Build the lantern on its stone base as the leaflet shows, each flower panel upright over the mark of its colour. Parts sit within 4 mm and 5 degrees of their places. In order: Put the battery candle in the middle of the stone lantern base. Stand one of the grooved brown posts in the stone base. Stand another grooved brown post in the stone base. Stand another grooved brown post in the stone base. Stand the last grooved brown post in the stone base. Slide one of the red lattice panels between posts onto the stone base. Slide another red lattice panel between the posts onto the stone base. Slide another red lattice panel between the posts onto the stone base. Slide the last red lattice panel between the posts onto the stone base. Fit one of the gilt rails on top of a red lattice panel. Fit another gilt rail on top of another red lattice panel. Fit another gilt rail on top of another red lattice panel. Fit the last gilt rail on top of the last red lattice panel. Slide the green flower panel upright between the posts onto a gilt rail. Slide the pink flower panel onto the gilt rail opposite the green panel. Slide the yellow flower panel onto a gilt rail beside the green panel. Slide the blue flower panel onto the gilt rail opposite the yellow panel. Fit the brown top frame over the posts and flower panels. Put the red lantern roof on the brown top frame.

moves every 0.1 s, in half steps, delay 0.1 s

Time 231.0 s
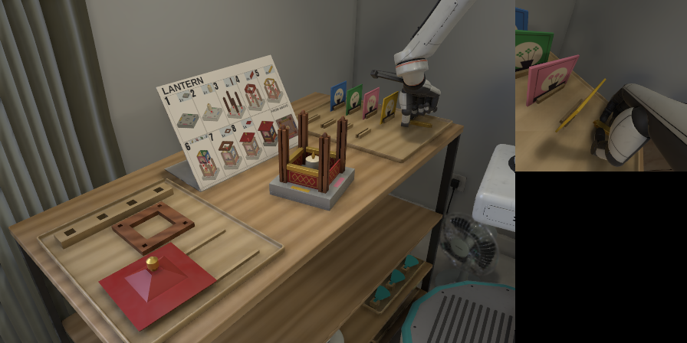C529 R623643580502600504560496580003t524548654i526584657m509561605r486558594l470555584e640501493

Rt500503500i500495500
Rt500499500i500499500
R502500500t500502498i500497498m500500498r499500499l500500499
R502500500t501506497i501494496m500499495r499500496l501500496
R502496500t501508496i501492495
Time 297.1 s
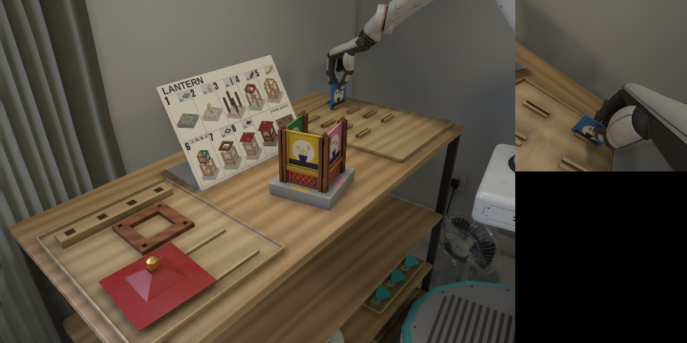C529 R570619627494600506430492571000t522557676i534577678m508577678r486557588l470556580e638516515

R494452474500508500500m500492496r500501496l500501497
R490450453500514498500
R486452435500518498500r499501496l500501497
R481456423500520500500
R479460422500522498500r499501497l500501497
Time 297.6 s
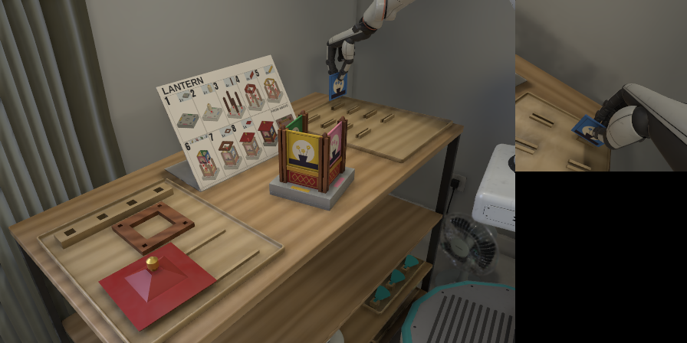C529 R567606616494600507439491579000t522557676i534577678m509577678r486558583l470558575e639506501

R479464422498522498500
R481468421498522498500r500502498l500501498
R481470421498522498500
R478470418498522498500
R478468412500524496500r499502499
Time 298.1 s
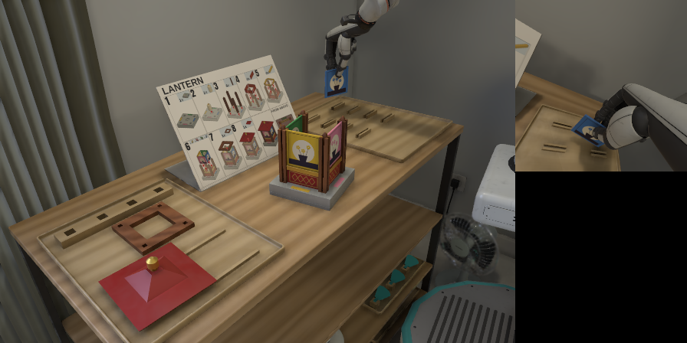C529 R561597595495600507457491590000t522557676i534577678m509577678r486559580l469559572e641497484

R477468408500528496500
R475466402498530498500
R475466398498530498500
R474468396498530496500
R472468394498530496500
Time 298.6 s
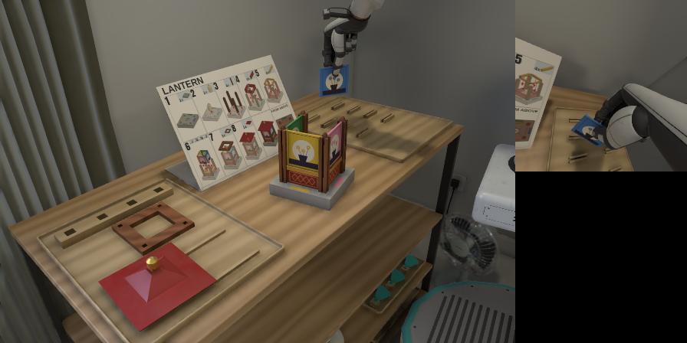C529 R554588570497600509483490598000t522557676i534577678m509577678r485561579l469559572e644494471

R472470394498530498500
R474472396498530498500
R474472396496530496500
R472474394496530496500
R472476394496530496500
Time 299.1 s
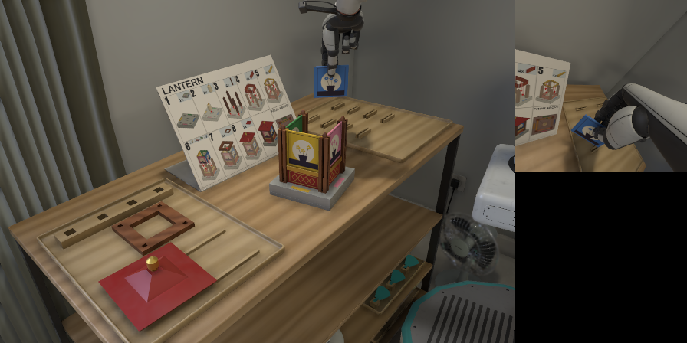C529 R547580542500599510512490599000t522557676i534577678m509577678r485561579l469559572e640494465

R472476394496530498500
R472476394498530498500
R474480396498530496500
R475484402496528496500
R478488414496526498500
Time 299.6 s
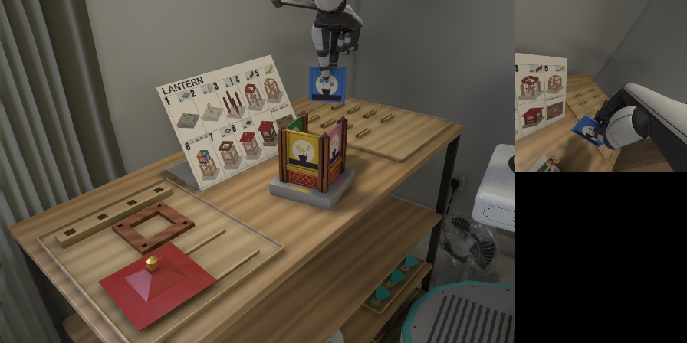C529 R539574514502599510540490591000t522557676i534577678m509577678r485561579l469559572e629497461

R483492427496522498500
R489500449496516498500
R493504467496510498500
R498504482
hold
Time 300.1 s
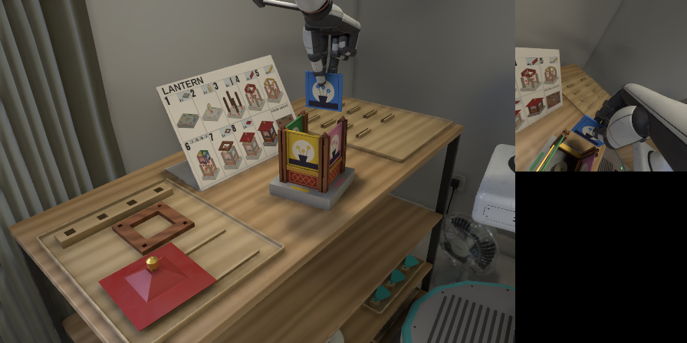C529 R534573498504600508554491584000t522557676i534577678m509577678r485561579l469559572e621501459

R502500500
hold
hold
hold
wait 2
R504498504
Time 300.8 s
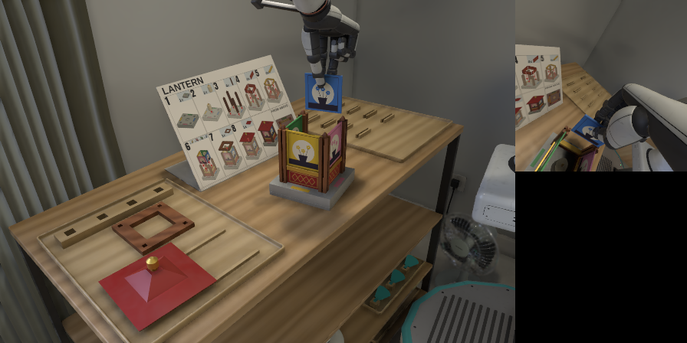C529 R534573498505600507553491584000t522557676i534577678m509577678r485561579l469559572e621501459

R506498503
R506498503
hold
hold
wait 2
R502500500502500502500
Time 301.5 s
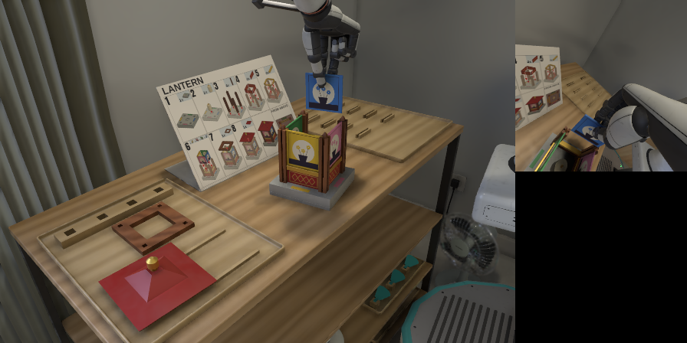C529 R535573499504600507553491584000t522557676i534577678m509577678r485561579l469559572e621501459

R502502498
R502504498504500502500
R502504500
R502506500502500502500i498490496
R502508500
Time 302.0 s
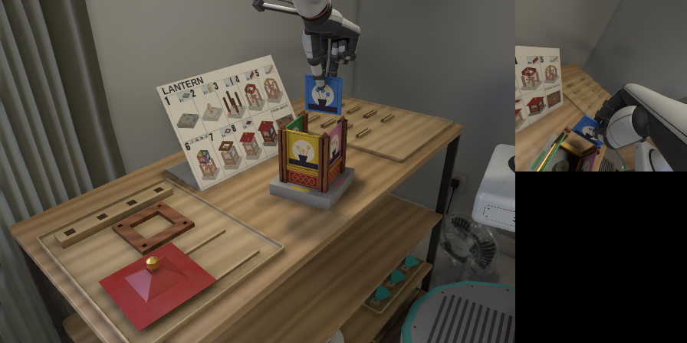C529 R534575498503599510554490584000t522557676i534577678m509577678r485561579l469559572e621501458

R504508500
R504508500
R504506500
R502508500
R502508502
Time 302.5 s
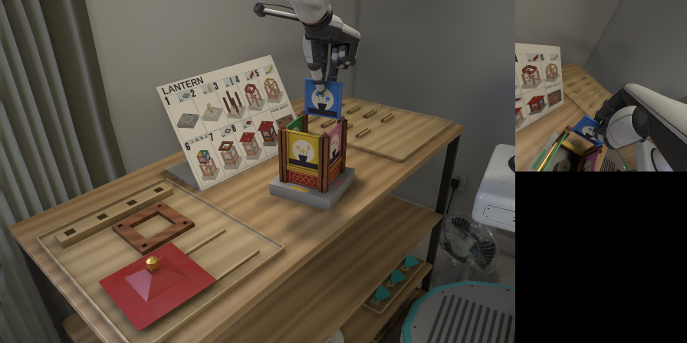C529 R534578498503599510554490584000t522557676i534576678m509577678r485561579l469559572e621501458

R502506502
hold
hold
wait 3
R504516502
R504538502
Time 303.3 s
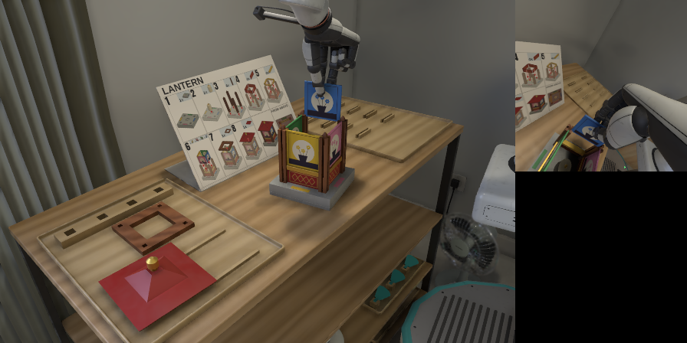C529 R534579498503599510554490584000t522557676i534576678m509577678r485561579l469559572e621501458

R504556502
R502564500
R502564500
R504560502498500500500
R504544502
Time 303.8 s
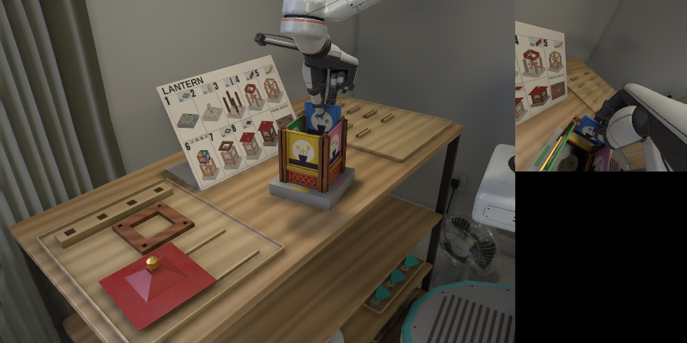C529 R534596498503599510554489584000t522557676i534576678m509577678r485561579l469559572e616503458

R504528502
R502510500500500500500
hold
R504498500
hold
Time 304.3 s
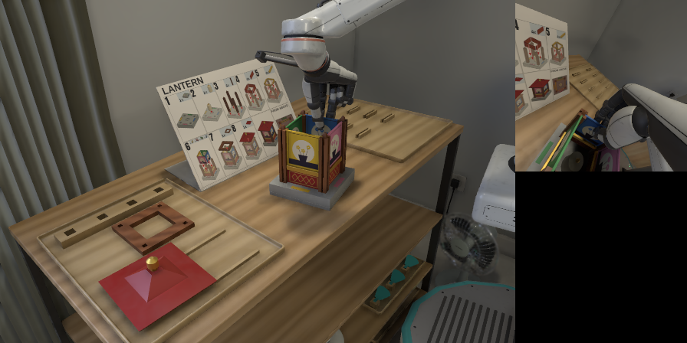C529 R534601498504599510554490584000t522557676i534576678m509577678r485561579l469559572e615504459

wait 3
Rt501509497i499495498m499496498
Rt500501500i500499500m500499500
Rt500499500i500501500m500501500
Rt500499500i500502500m500502500
R502500502t500498500i500502500m500502500
Rt500498500i500503500m500503500
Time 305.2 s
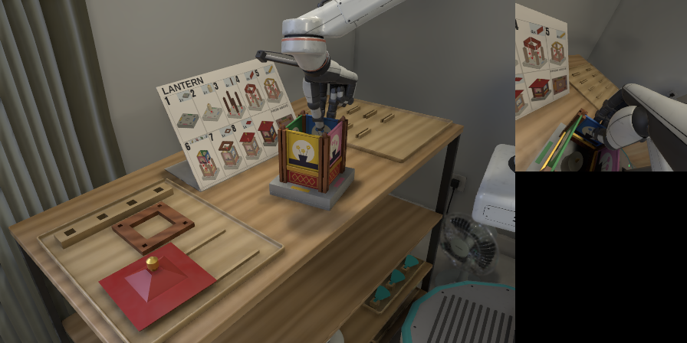C529 R534601498504599510554490584003t522554677i534578678m509579678r485561579l469559572e615504459

Rt500492500i500508500m500508500r500498505l501498504
Rl500498504
Rr500498510l501497508
Rr500499507l500499505
Rt500499500r500500505l501500505
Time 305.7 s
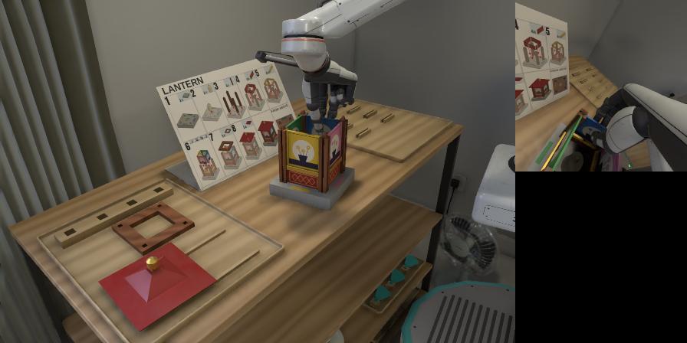C529 R534602498504599510554490584019t522547677i534586678m509587678r486558587l469556579e615504459

Rr500500503l501500502
R502492500r500500503l501500502
R502480500l500500502
R504466502r500499502l500500502
R504456502
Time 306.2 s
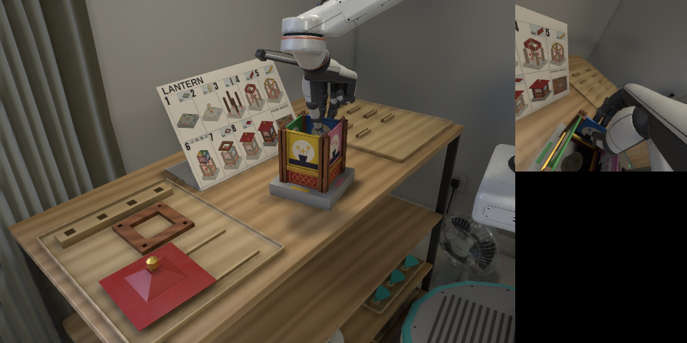C529 R534599498504599510554490584019t522546677i534586678m509587678r486558592l469556583e616503459

R502450502l501499501
R502450500l501499501
R502454500
R502464500
R502478502
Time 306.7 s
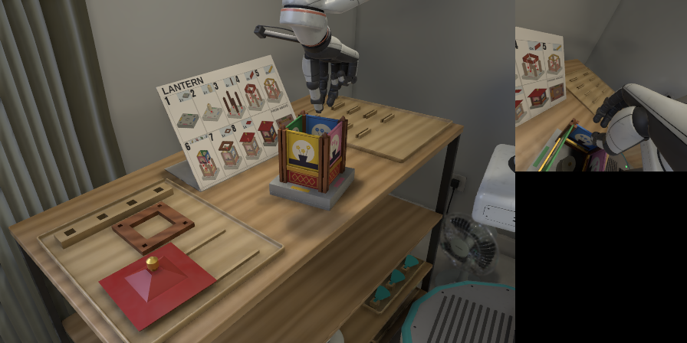C529 R534586498503599510554490584019t522546677i534587678m509587678r486557594l470555585e619502458

R504490502
hold
hold
hold
Rt500498501i500504501
Rt499485503i498519504m499490492
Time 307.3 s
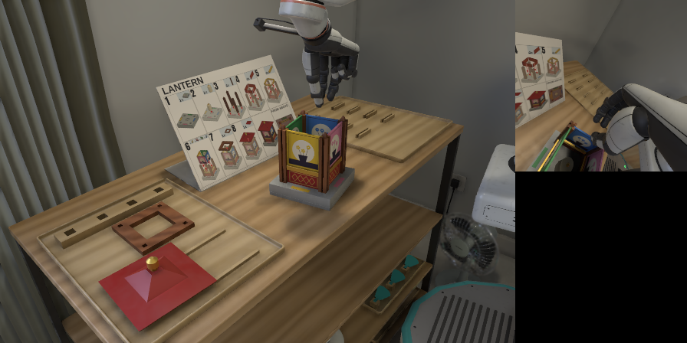C529 R534584498504599510554490584020t522545677i534587678m509587678r486557594l470555585e620501458

Rt499466504i496537504m498474466
Rt500449499i493550499m499475443
Rt501458496i490542494m501486446
Rt501471495m502501464
Ri494509497m501502484
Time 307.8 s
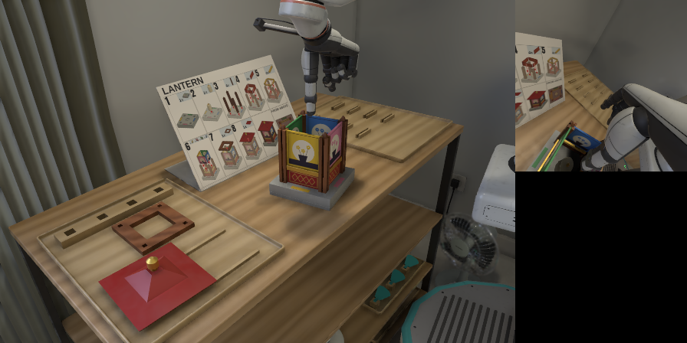C529 R534584498504599510554490584087t521493677i525644678m508560616r486557594l470555585e620501458

Ri498502499
Rm500500498
B501504500
B503514500
B505528501
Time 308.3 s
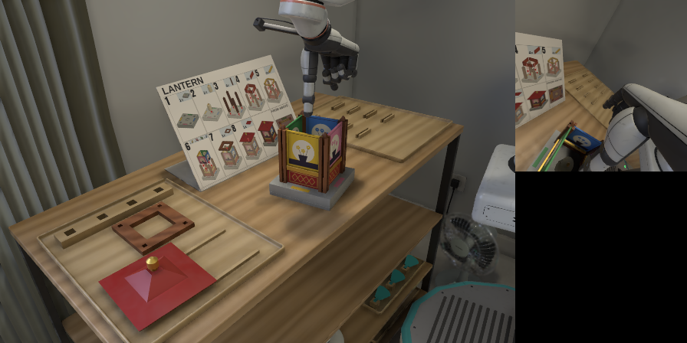C529 R533584497503599510554490584097t521484675i522644678m509562606r486557594l470555585e618501457

B507541501
B509550501
B511555501
B511557501
B510553501
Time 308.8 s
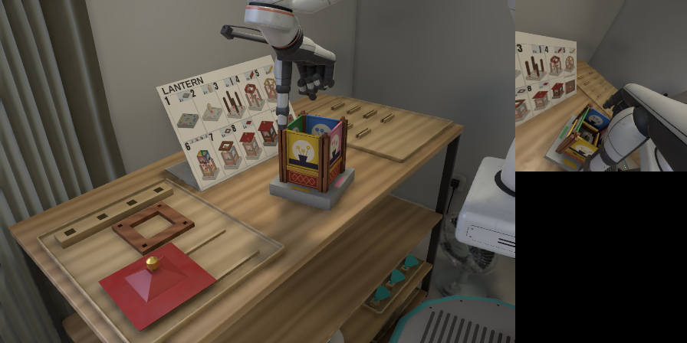C529 R513584477504599510553490584097t521484675i522644678m509562606r486557594l470555585e598501437

B508543501
B506532500
B503517500
hold
hold
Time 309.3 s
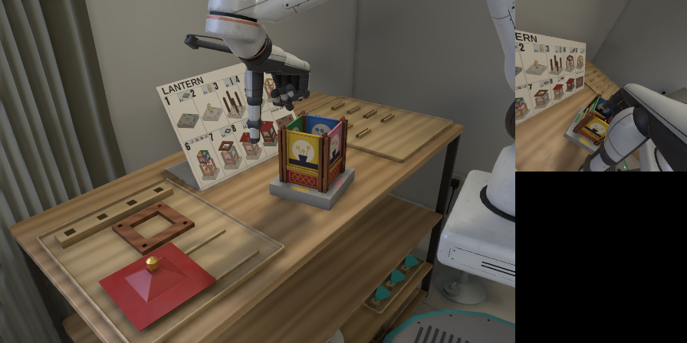C529 R503584466504599510553489584097t521484675i522644678m509562606r486557594l470555585e588501427

hold
hold
hold
hold
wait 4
R500500500500496500500t500507501i500499500
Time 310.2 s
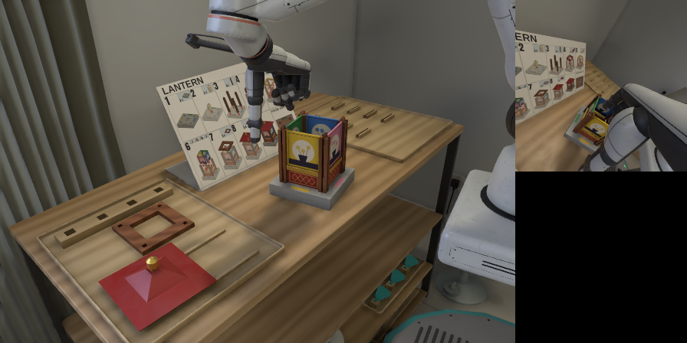C529 R503584466504599510553490584097t521484675i522644678m509562606r486557594l470555585e588501427

R496504500500490500500t500513501i500493500
R492506499500484500500t500516501i500490500
R488508497498480502500t500513500i500491499
R484512497498474502500t500513500i500491499
R480516498500468502500t500514500i500488500
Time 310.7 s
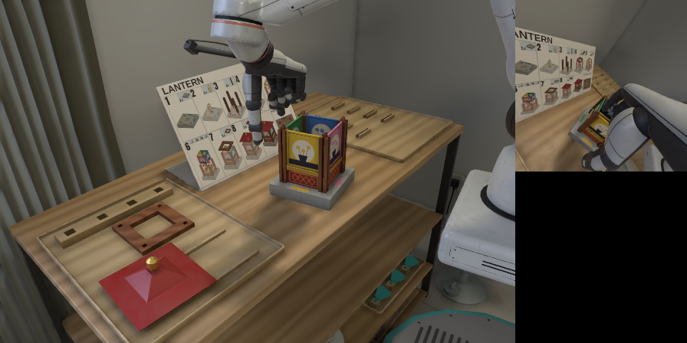C529 R500587466502600510542490590073t522503676i522632678m509562606r486557594l470555585e589501426

R478518496500464502500t500514500i500487500
R476516496498464502500t500511499i500487500
R476516496498464502500t500509495i500488493
R476516498498462502500t500509488i500488486
R478518496498462502500t500509484i501488480
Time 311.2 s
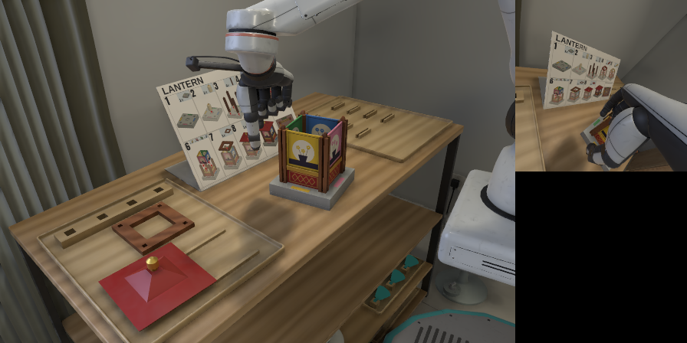C529 R491593464500600509505491599040t522524671i522608671m509562606r486557594l470555585e593499426

R476518496498464502500t500504491i502491486
R476516498498464502500t501505490i501496493
R476518498498462502500t501505493i500498498
R476518498498462502500
R476518496498464502500t501502498
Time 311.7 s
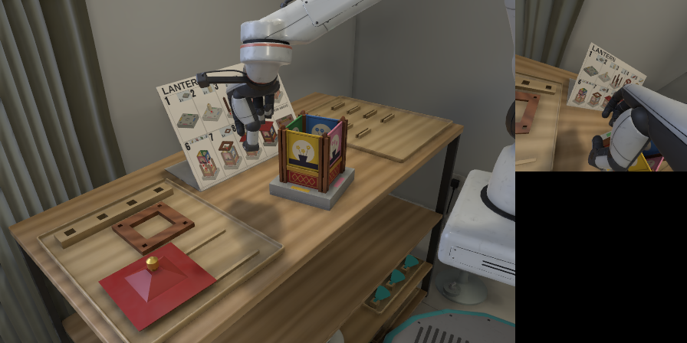C529 R485598463498600507474492596026t523533655i523599656m509562606r486557594l470555585e596498426

R476516498498464502500
R476516498498462502500
R476518498498462502500
R476518498498464504500
R474518498498464504500
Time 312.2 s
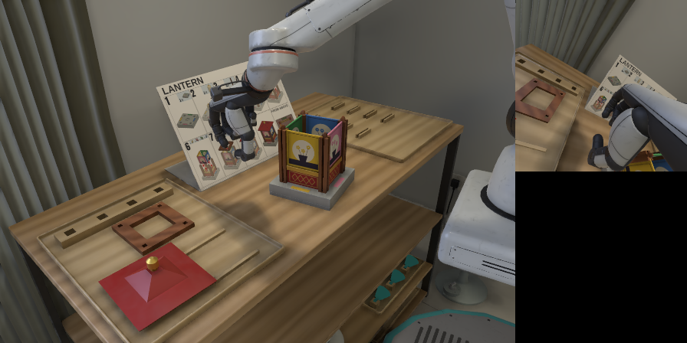C529 R476604462496600505439494579025t524534655i523599656m509562606r486557594l470555585e596498429

R476518498498464502500
R476518498498464502500
R474518498498462502500
R474518498498462500500
R476516498498464502500
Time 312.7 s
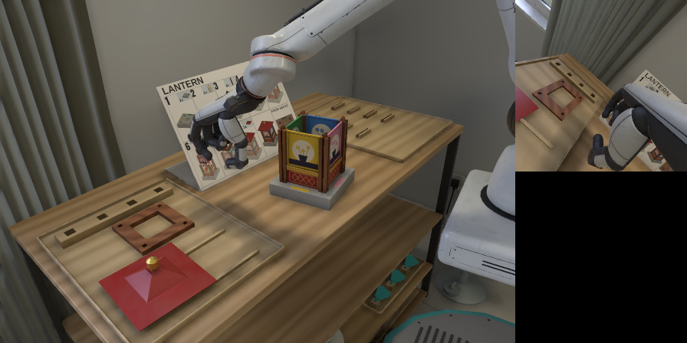C529 R469609461496600503418495556025t524534655i523599656m509562606r486557594l470555585e593499431

R476516498498466502500
R478514500498470502500
R480516500500470502500
R480514500500472502500
R482514500498472502500
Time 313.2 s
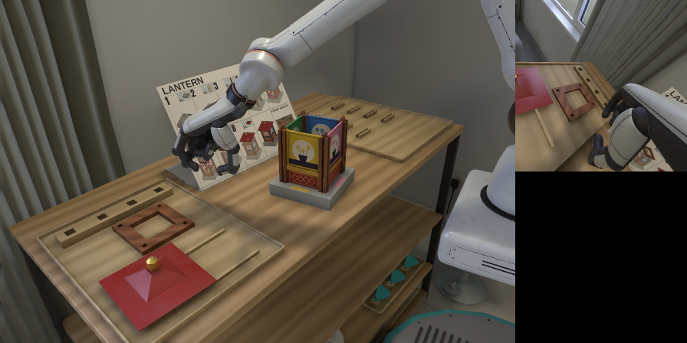C529 R462615460496600502404496526025t524534655i523599656m509562606r486557594l470555585e586503436

R482514500498472500500
R480514500498472500500
R478516496498470502500
R476516498498466502500
R474518496498464500500
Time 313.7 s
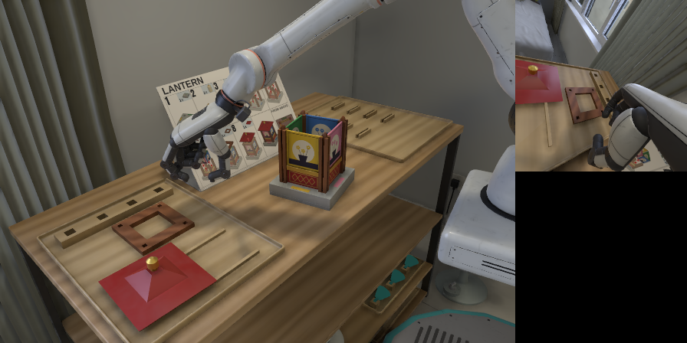C529 R455620459497600501400497497025t524534655i523599656m509562606r486557594l470555585e579509440

R472520497498464500500
R474522496498464502500
R474520496498462502500
R474520496498462500500
R474524496498464500500
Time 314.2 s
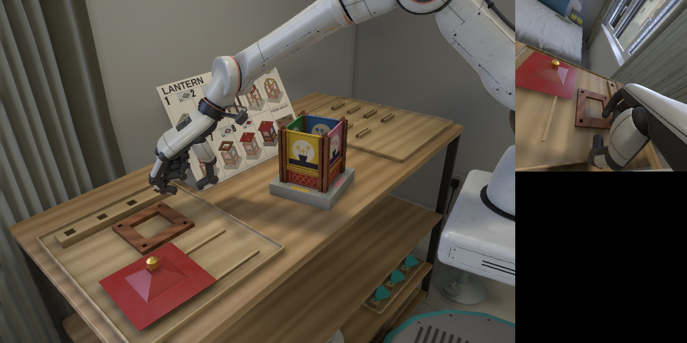C529 R448626458498600500406498466025t524534655i523599656m509562606r486557594l470555585e570517445

R474524498498464500500
R474524498498464500500
R478522498498468500500
R482522496498474500500
R486518497498480502500
